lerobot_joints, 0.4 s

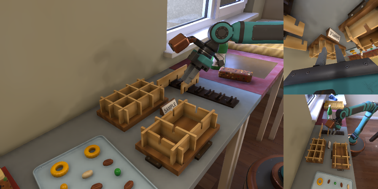R joints -44 -7 97 16 57 -27, 494 483 1094, 23 53 -81, -92 40 0, 27. Camera -42 1106 1488, 70 -51 -50, -60 -80 -4
{"j1.pos": -43.7, "j2.pos": -6.6, "j3.pos": 97.0, "j4.pos": 15.5, "j5.pos": 57.2, "j6.pos": -27.3, "grip.pos": 25}

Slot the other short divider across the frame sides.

{"j1.pos": -29.2, "j2.pos": -4.2, "j3.pos": 94.8, "j4.pos": 31.3, "j5.pos": 71.6, "j6.pos": -63.7, "grip.pos": 25}
